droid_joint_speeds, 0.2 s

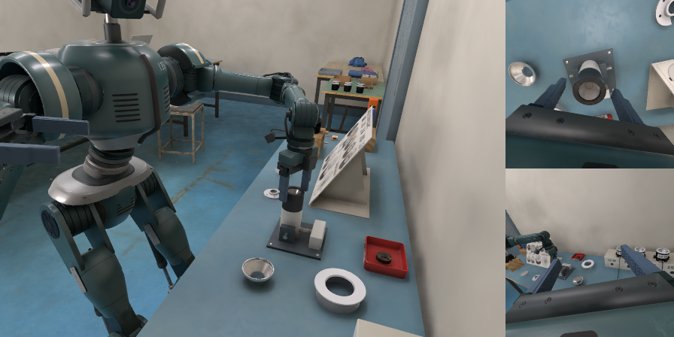R joints 2 33 59 135 -75 84 -20, 336 -337 401, 77 63 -7, 63 -77 5, 110. L joints 81 42 -85 100 -96 90 -135, 467 173 143, 0 -1 -100, 22 98 -1, 84. Torso joints 372. Base. Camera 763 -585 566, -45 79 -41, 86 51 5

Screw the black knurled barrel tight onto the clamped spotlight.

[0.00, 0.01, 0.00, 0.01, 0.00, 0.00, 0.01, 0.00, 0.06, 0.35, 0.17, 0.30, 0.11, -0.12, 0.71, 0.23, -0.002, 0.000, 0.000, 0.00]
